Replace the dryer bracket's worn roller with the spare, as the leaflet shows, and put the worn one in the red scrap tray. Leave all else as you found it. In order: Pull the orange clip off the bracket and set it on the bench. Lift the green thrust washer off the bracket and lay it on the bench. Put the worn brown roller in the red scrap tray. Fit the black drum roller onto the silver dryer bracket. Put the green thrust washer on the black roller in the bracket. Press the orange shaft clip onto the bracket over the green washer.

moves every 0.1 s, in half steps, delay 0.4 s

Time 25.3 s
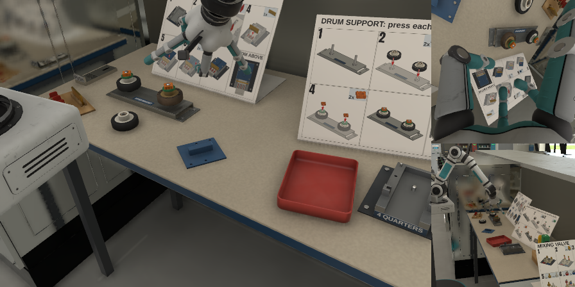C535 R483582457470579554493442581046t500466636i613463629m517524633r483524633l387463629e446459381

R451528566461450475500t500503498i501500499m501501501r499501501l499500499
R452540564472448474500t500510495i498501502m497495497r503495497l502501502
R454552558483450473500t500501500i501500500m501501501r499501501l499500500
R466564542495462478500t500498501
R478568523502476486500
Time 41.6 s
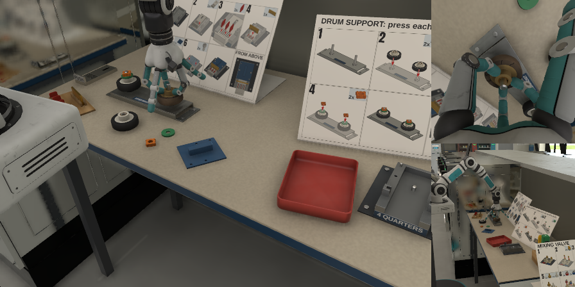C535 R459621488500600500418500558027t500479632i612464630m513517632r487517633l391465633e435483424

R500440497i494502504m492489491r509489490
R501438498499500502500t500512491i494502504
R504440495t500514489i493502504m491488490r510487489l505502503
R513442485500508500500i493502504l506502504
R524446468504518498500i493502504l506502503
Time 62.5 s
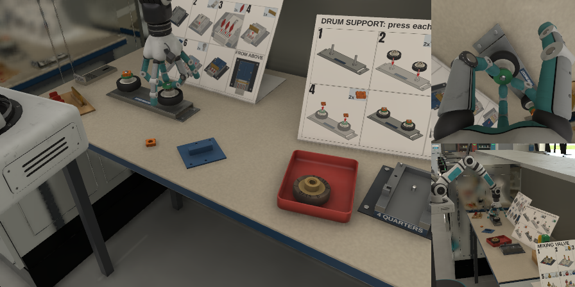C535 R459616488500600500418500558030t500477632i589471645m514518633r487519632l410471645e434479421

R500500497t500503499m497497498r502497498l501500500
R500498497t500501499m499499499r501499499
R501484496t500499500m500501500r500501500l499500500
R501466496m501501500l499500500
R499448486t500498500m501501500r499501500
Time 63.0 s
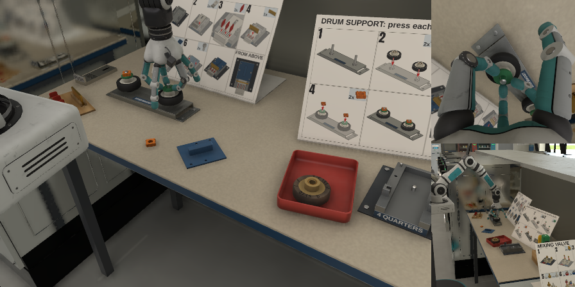C535 R459618488500600500418500558030t500477632i589471645m514519633r487519633l410471645e434481422

R495442472503500500500t500496500i509497495m503503500r497503500l492497495
R490450443512500495500i516495491m502503500r497503500l487496492
R485464415523500491500i516495490m502503500l484495489
R481480401523500491500i512496492l488496491
R482492399515500494500i509497493l490496492
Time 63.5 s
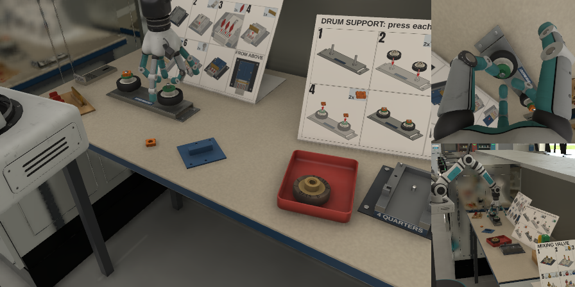C535 R459612487500600500418500558032t500476632i589471645m514519632r486519633l409471645e433477419

R482504402497500500500i506498495
R483514405481500507500t500500501i503499497l496498496
R485532415475500511500i502499498
R489550426480500509500l499500499
R492566447488500505500i503499497
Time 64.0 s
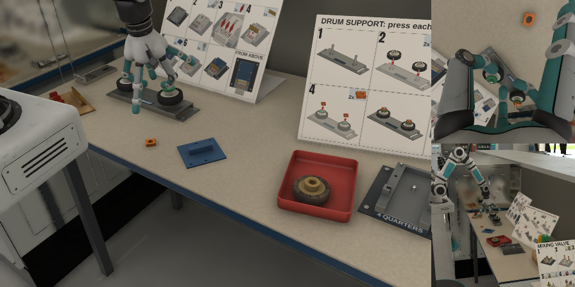C535 R454604464506599516418496557040t500472632i610465632m517523633r484522633l390464632e428461400

R496574468i501499499
R497562485
R499544494i501500499
R500524497
R500510497
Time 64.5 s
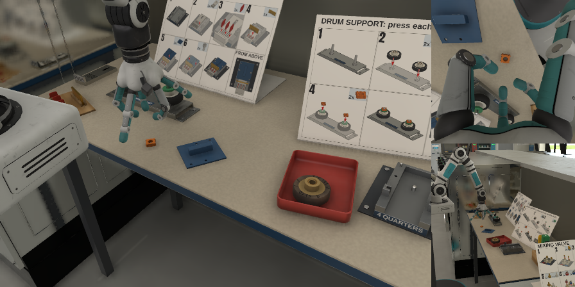C535 R451617445500600500418500558040t500472633i612464630m517523633r484522633l387463629e431462402

R500502497
Ri502499498
hold
hold
R501512498i500500499
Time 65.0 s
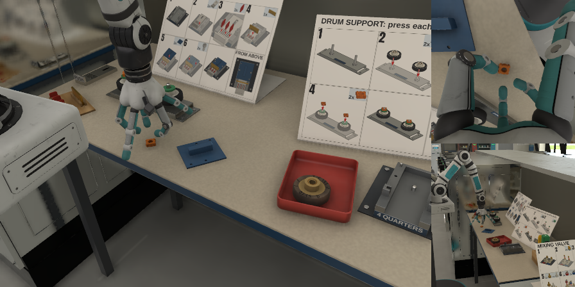C535 R451626444500600500418500558040t500472633i611464631m517523633r484522633l387463629e434469409

R498524499
R498530499i500500499
R498530499500500500500i502499498
R500522497i502499498
R501512498t500502500i504499497m499499500r501499500
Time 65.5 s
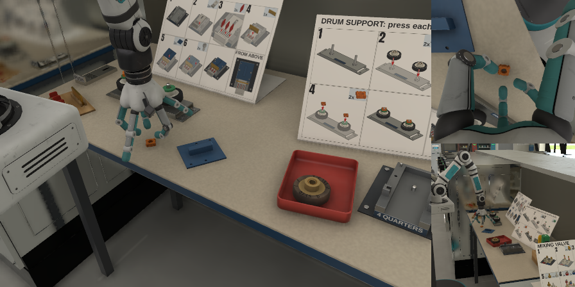C535 R451628444500600500418500558040t500472633i612464630m517523633r484522633l387463629e435469410

R501504498t500506500m497496500r503496500
R500502497t500509500m495493500r505493500
Rt500510500m494491500r506491500
Rm495493500r505493500
Rt500503498i499500501m498497498r502497498l502501502
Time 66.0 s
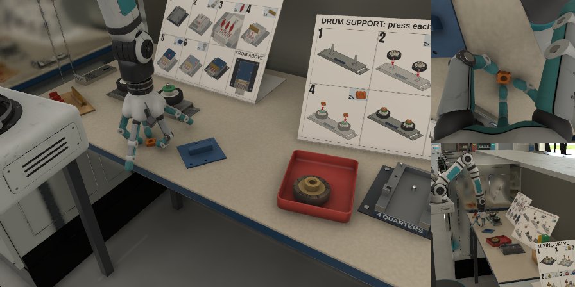C535 R450634444500600500418500558038t500473633i611464631m516522633r484522633l387463629e437474415

Rt500502497i497501503l503501503
R503498497i496501504l504501504
R503484497i497501502m499499498l504501504
R501468498t500504498i498500502m497497498r503497498
R500446500l501501501
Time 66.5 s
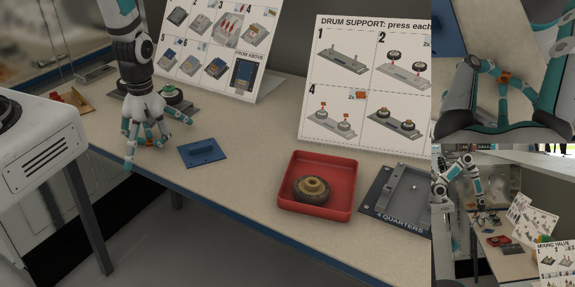C535 R450634444500600500418500558022t500482634i613464629m512515634r488516634l388464629e437474415

R501426506t500505497i499500500r503496497l501500501
R505408519501500498500m497496497r504495496
R509400539505500497500t500506496m496495497l501500501
R516414562515500494500t500507495i502500498m496495496
R517440579523500491500r505494495
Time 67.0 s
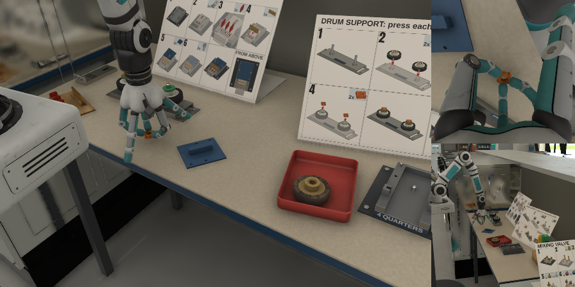C535 R450626445500600500418500558022t500482633i607465635m512515633r488515633l392465634e435470411

R520468589519500493500t500508495m495494495
R521486590511500496500t500508494i503499497r506493494l501501501
R523498594495500503500t500509494i503499498m495493495l502501502
R523504597480500509500t500509493i502499498m494493494r506492494l503501502
R519514586478500511500t500510493i502499499
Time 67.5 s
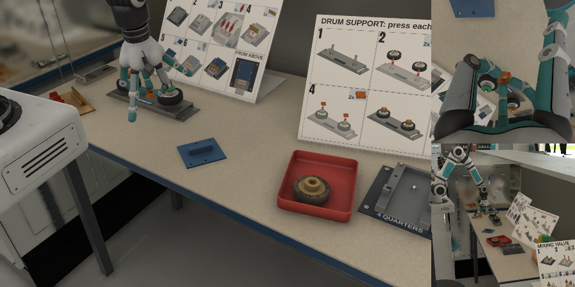C535 R454605460506599512418498558021t500482633i602467638m512515633r488515633l393465635e428460398

R516522565486500507500m494492493r507491493l502501502
R510526535495500503500t500511492i500500499m493492493l505501503
R504526511
R500516497t500512491i496501503m493491493r508490492
Ri493502504m493490492r508490491l505502503
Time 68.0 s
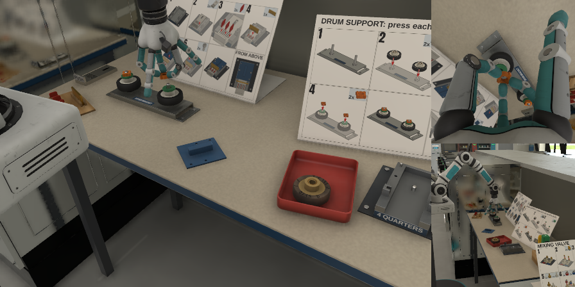C535 R459607484501600501418500558021t500482633i602467639m511515633r488515633l397467637e432471413

Rl505502503
Ri497501502l505502503
R501500498t500512490i496502502m492491492l504502502
R501508498
R501516498i497501501l503501501
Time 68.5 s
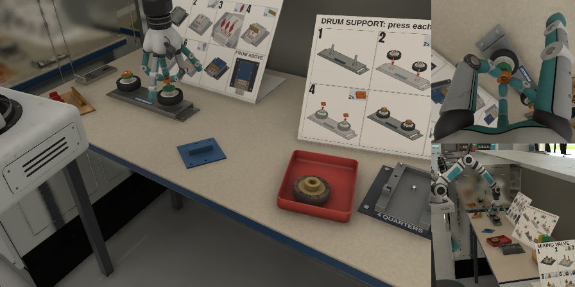C535 R460611487500600500418500558021t500482633i597468641m512515633r489515633l403468641e434477419

R501520498i497501501l503501501
R501520498
R501520498t500513491m492490492r508489491
R501520498i499500501
R501516498t500513490
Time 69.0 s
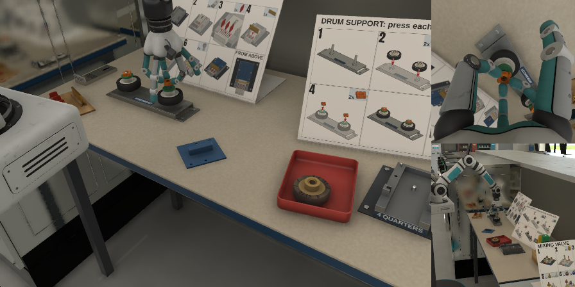C535 R460614488500600500418500558021t500482633i592471644m512515632r488515633l409471644e434478420

R501520498t500515489m491488490r509488490
Rt500516487m490487489r510487489
Rt500517487r510486489
R501514498
R501508498
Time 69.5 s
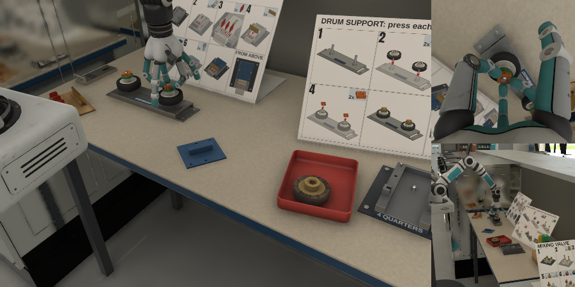C535 R460616487500600501418500558022t500482632i590471645m512515632r489516632l411471645e435480422

R501500498
R501496498
R501494498
hold
Rm489486488r510486488
hold
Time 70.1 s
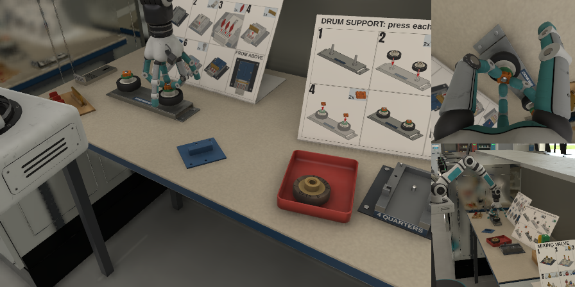C535 R460616487500600500418500558021t500482632i589471645m512515632r489515632l411471645e435480422

Rt500514489m491489490r508488490
Rt500506496m496496497r503495497
Rt500500499m500501500r500501500
Rt500499500
Rm501501500r499501500
Rt500498500m501501500r499502500
Rt500496500i506498497m502503500r498503500l494498497
Rt500495500i513496492r498503500l488496493
Ri513496492l487496492
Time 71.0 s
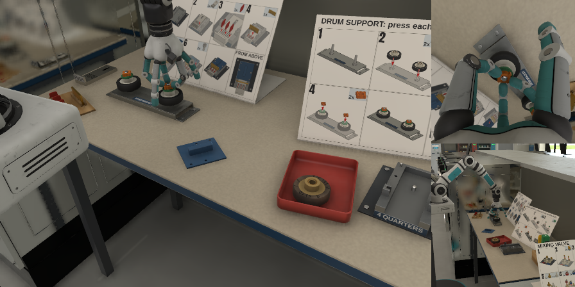C535 R460616488500600500418500558022t500482633i589471645m512516633r489516633l411471645e434479421

Ri513496491l487496492
Ri511496491l490497493
R501484498t500496500i509497492m502504500r497503500l492497494
R500468497t500493500i506498495m504506500r495506500l494498494
R499442492501500498500t500492501m505507501r495507501l495498496
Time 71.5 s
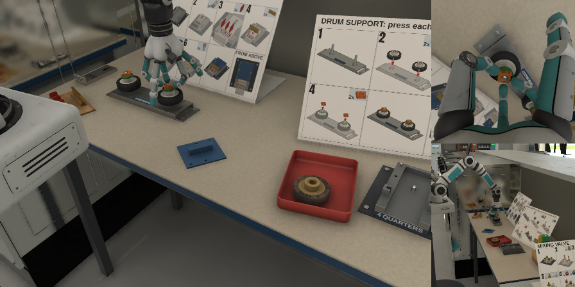C535 R460616488500600500418500558030t500477633i599468640m514518633r487519633l401468640e434479421

R496422483505500497500i502499499
R488412464516500493500
R479416447526500490500
R477426437530500489500
R477438437530500489500i501500499
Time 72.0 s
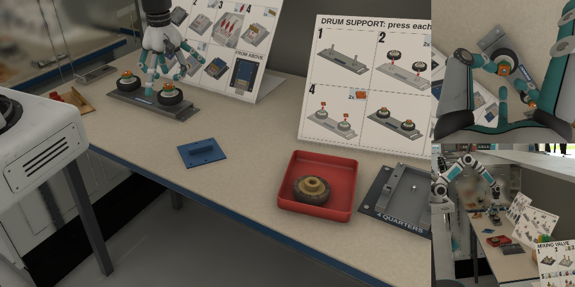C535 R459607487501600501418500558045t500469633i612464629m518525633r482525633l387464629e433476418

R484458450525500492500
R490474468515500494500
R496488483507500498500
hold
R503498497500500500500
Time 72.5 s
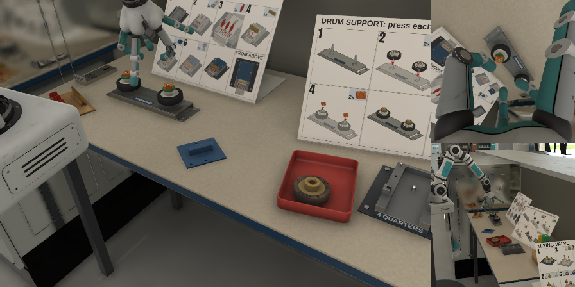C535 R454588474510596525418493557049t500467634i612464630m519526634r481526634l387463629e423456393

R501498498
hold
hold
hold
hold
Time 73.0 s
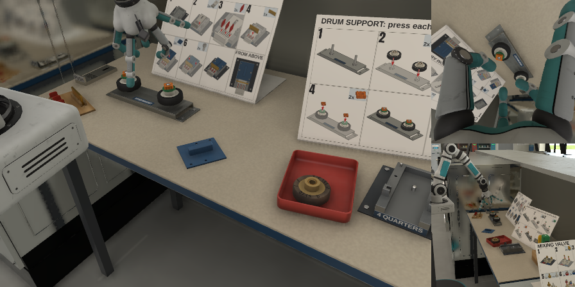C535 R453586471512595530418492557049t500467634i611464631m519526634r481526634l387463629e421453386

hold
hold
hold
hold
hold
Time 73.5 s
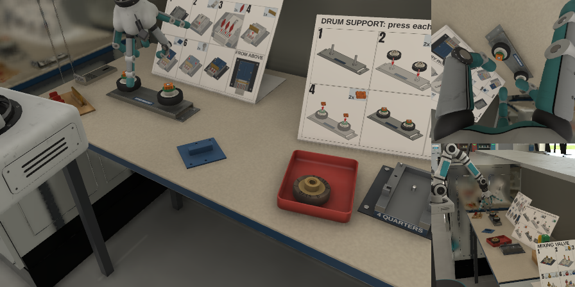C535 R453586471512595530418492557049t500467634i611464631m519526634r481526634l387463629e421453386

hold
hold
hold
hold
hold
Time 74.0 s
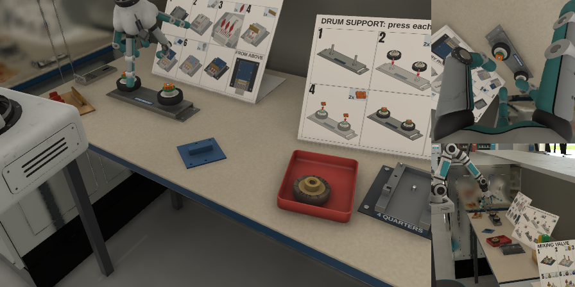C535 R453586471512595530418492557049t500467634i611464631m519526634r481526634l387463629e421453386

done
